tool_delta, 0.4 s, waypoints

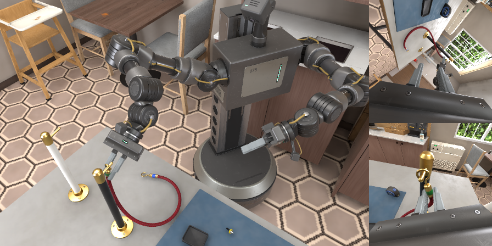R -255 696 475, -49 43 -76, -87 -33 37, 14. L 169 722 576, -92 32 -23, -16 -83 -54, 36. Camera 969, -3 72 70, 100 4 0

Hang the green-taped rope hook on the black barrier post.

R499499510500500500486 L500499500500499500500
